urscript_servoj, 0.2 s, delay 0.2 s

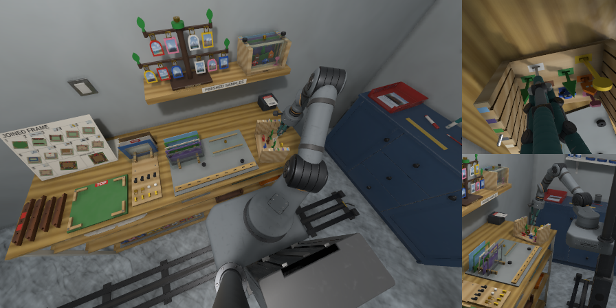R joints 66 -30 52 94 6 35 20, 503 -364 108, 15 6 -99, -97 -20 -16, 11. Torso joints 863. Camera 5 145 863, 51 -18 -84, -34 -94 0
servoj([1.1464, -0.5251, 0.9019, 1.6324, 0.1128, 0.6151, 0.3540])
rq_move(233)
set_torso([0.863])

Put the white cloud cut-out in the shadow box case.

servoj([1.0470, -0.4774, 0.9197, 1.5967, -0.0847, 0.6492, 0.5474])
rq_move(255)
